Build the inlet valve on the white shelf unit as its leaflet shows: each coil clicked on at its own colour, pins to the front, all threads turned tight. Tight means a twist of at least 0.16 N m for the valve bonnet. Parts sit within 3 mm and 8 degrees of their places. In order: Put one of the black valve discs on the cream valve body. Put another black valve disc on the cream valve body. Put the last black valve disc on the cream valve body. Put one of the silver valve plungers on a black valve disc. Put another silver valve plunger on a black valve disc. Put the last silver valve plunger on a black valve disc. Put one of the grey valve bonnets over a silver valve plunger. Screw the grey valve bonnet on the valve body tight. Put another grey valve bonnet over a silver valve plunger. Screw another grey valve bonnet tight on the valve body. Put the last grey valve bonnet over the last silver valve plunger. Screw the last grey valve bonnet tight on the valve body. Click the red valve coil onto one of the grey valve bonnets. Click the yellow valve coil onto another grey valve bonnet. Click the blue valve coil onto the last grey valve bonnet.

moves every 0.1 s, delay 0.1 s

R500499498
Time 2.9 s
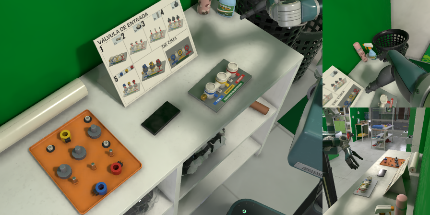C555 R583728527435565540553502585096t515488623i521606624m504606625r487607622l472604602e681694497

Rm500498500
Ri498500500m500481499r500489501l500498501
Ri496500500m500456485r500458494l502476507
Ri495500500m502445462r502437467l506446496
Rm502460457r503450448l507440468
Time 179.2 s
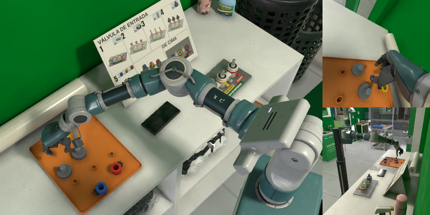C555 R415787409500600501402500478020t515522624i515572626m506543574r490540566l479540559e516712428

hold
hold
hold
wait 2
Re502515501
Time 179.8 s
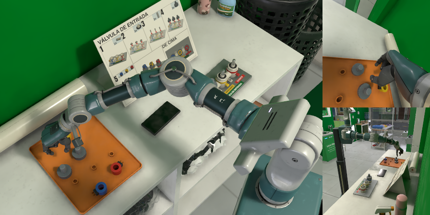C555 R415787409500600501402500478020t515522624i515572626m506543574r490540566l479540559e516712428

R501499498e504523502
R501500499500500500500e505527501
Re504526499
Re503526497
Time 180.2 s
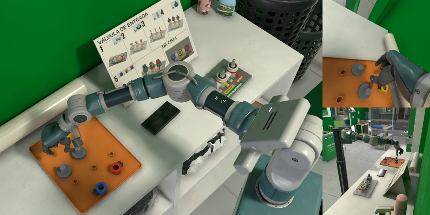C555 R415787409500600500402500478020t515522624i515572626m506543574r490540566l479540559e518721429

Re503526496
Re502526494
R501499498e502526492
Re501525490
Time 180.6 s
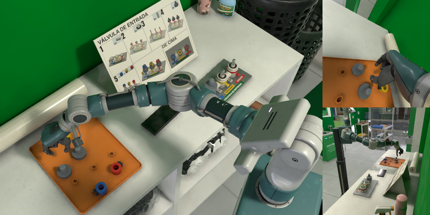C555 R415787409500600500402500478020t515522624i515572626m506543574r490540566l479540559e520732427

R500499498e500525488
Re499524487
Re499523485
R501499499e498522484
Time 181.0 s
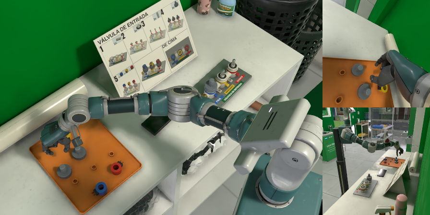C555 R415787408500600500402500478020t515522624i515572626m506543574r490540566l479540559e520742423

Re497521482
Re497520480
R500499498501500501500e496518479
Re495516478
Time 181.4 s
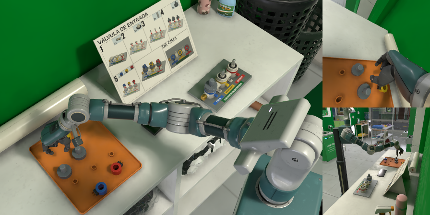C555 R415787409500600500402500478020t515522624i515572626m506543574r490540566l479540559e520750415

Re494514477
R501500499
hold
hold
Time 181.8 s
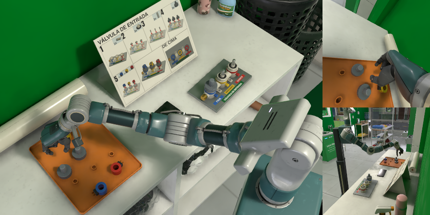C555 R415787408500600500402500478020t515522624i515572626m506543574r490540566l479540559e519754410

hold
hold
R502502495
R503506491
R505511486
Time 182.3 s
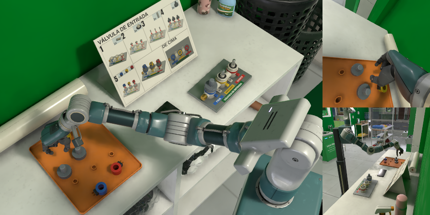C555 R416788408500600501402500478020t515522624i515572626m506543574r490540566l479540559e520755409

R505514482500499500500
R505516482
R504515485
R504513489
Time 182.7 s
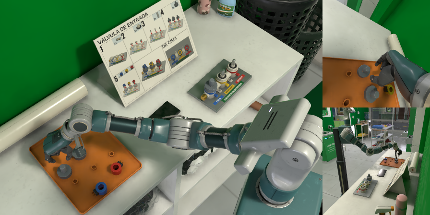C555 R417794402500600501403500477020t515522624i515572626m506543574r490540566l479540559e522760407

R503510492
R502508494
R501506496
hold
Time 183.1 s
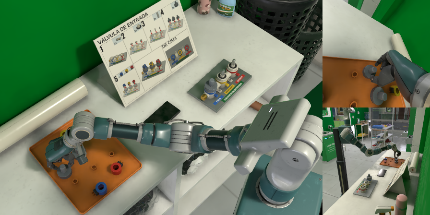C555 R418798399500600500403500477020t515522624i515572626m506543574r490540566l479540559e523761406

R501500498
hold
hold
hold
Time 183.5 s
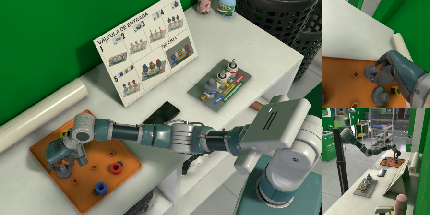C555 R418798399500600500403500477020t515522624i515572626m506543574r490540566l479540559e523762406

hold
R501500498t500503500i500495499
Rt500505500i500493499
Ri500494500
R501499498t500504500i500496500
Rt500503500i500495500
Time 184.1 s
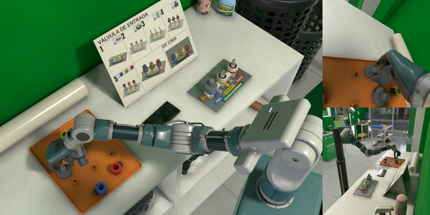C555 R418799399500600500403500477012t515527624i515565626m506543574r490540566l479540559e523762406

Rt500503500i500495500
Rt500504500i501495500
Rt500504500i501495500
Rt500502500i500496499
Rt501507498i501491497m500500498r500500498l500500499
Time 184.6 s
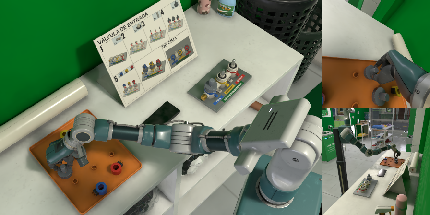C555 R418798399500600500403500477007t515530625i516561626m506544575r490540566l479540559e523762406

Rt501513496i502487495m500500497r500500497l500500497
Rt501514495i502487495m500500497
Rt501516495i502486495m500500497r500500497l501501498
R501494498m500500497r500500497l501501498
R501487499m500500497l501501498
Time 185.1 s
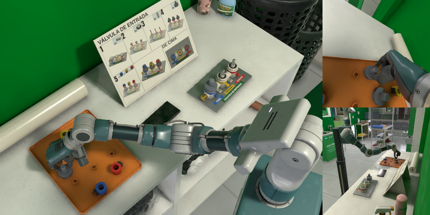C555 R419798398500600500403500477006t515531624i516559625m506544570r490540562l479540556e523762406

R503477500500501500500t502515496m500500497r500500497l500500498
R507470503500502500500
R518467510500505500500m500500497r500501497l500500498e510496520
R530470518500508500500e520500527
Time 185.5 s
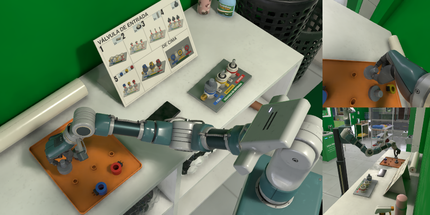C555 R421787401499600501402499481006t515531624i516559625m506544567r490540559l479541553e524760410

R541479525500511499500m500500497r500501498l500501498e531507527
R546488529500514499500
R549494531500515499500m500501497r500501499
R549495531500515500500
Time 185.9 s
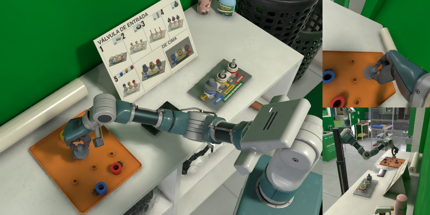C555 R439781413499600501400499499006t515531624i516559625m507544564r490541557l478542551e539764420

R549495531500514500500
R549495531500515499500r500501499
R549494532500515499500
R549494532500515499500
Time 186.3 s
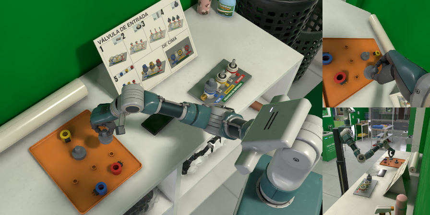C555 R459778426499600501402499520006t515531624i516559625m507545562r490542556l478542551e557767428

R549494532500514499500
R548494531499514499500
R548494531500515499500
R548494531500515499500
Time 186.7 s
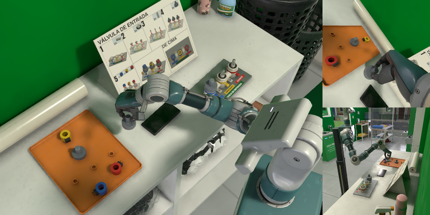C555 R479776440499600500408499540006t515531624i516559625m507545562r490542556l478542551e575766433

R549494531500515500500
R549494532500515500500
R548494531500514499500
R547493531500514499500
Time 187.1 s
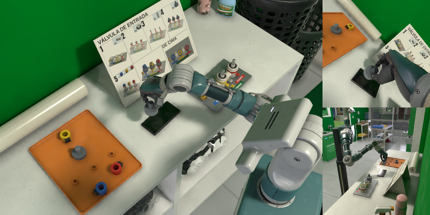C555 R499773454499600500419499558006t515531624i516559625m507545562r490542556l478542551e593763434

R547493531500515499500e534497492
R548493532501515499500
R548494531501515499500
R548494532501515499500
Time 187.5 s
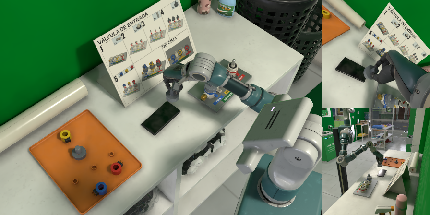C555 R518771468499600501433499574006t515531624i516559625m507545562r490542556l478542551e606762430

R548494532500515500500
R549494532500515500500
R549494532500514499500
R548494532500514499500
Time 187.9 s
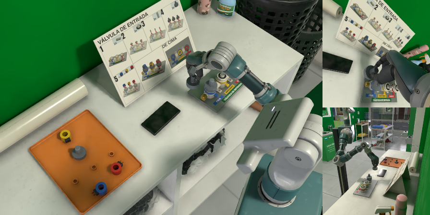C555 R538768481499600500450499587006t515531624i516559625m507545562r490542556l478542551e613762426

R547494531501515499500
R545494530501515500500
R541494527500513500500
R537497524500511499500
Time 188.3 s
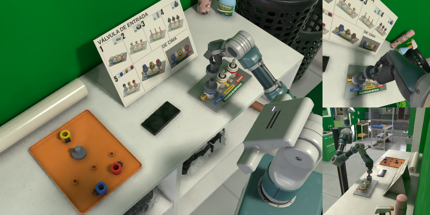C555 R557766494499600500468499595006t515531624i516559625m507545562r490542556l478542551e616762424

R528506518501508499500
R519515512501506499500
R510519505
R503519501
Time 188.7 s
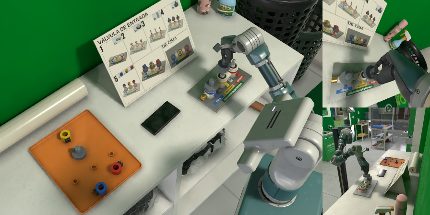C555 R566771500500600501477499597006t515531624i516559625m507545562r490542556l478542551e618764421

R500515499
R500510499
hold
hold
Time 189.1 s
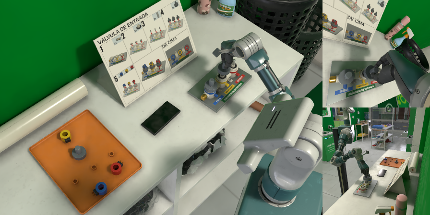C555 R566776501500600501477499597006t515531624i516559625m507545562r490542556l478542551e618766419

hold
hold
hold
R499499499
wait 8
R499500498500501501500
R499502498501501501500
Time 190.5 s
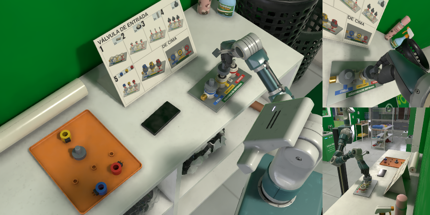C555 R566776501500600501477499597006t515531624i516559625m507545562r490542556l478542551e617766419

R499504499502500501500
R500505499
R500505499e503500498
R500505499
